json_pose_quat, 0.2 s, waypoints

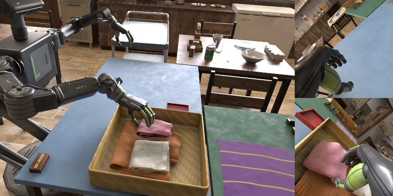R 649 -241 80, 31 -15 -94, 95 -4 32, 43, tips 15 18 124, 21 76 125, 4 76 125, -13 77 122, -28 79 109. L 432 396 180, 20 -2 -98, -97 13 -20, 51, tips 15 -14 124, 21 -79 125, 4 -80 125, -13 -81 121, -28 -83 109. Base. Camera 741 -1005 667, -9 85 -52, 99 13 5
{"right": {"position": [0.649, -0.241, 0.080], "rotation": [0.162, 0.720, 0.672, 0.062], "gripper": 0.043, "thumb": [0.015, 0.018, 0.124], "index": [0.021, 0.076, 0.125], "middle": [0.004, 0.076, 0.125], "ring": [-0.013, 0.077, 0.122], "little": [-0.028, 0.079, 0.109]}, "left": {"position": [0.432, 0.396, 0.180], "rotation": [0.069, -0.654, 0.750, -0.073], "gripper": 0.051, "thumb": [0.015, -0.014, 0.124], "index": [0.021, -0.079, 0.125], "middle": [0.004, -0.080, 0.125], "ring": [-0.013, -0.081, 0.121], "little": [-0.028, -0.083, 0.109]}, "base": [0.000, 0.000, 0.000]}

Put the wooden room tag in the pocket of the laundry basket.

{"right": {"position": [0.647, -0.240, 0.081], "rotation": [0.147, 0.721, 0.675, 0.045], "gripper": 0.051, "thumb": [0.015, 0.014, 0.124], "index": [0.021, 0.079, 0.125], "middle": [0.004, 0.079, 0.125], "ring": [-0.012, 0.080, 0.122], "little": [-0.028, 0.082, 0.109]}, "left": {"middle": [0.004, -0.079, 0.125], "little": [-0.028, -0.082, 0.109]}}
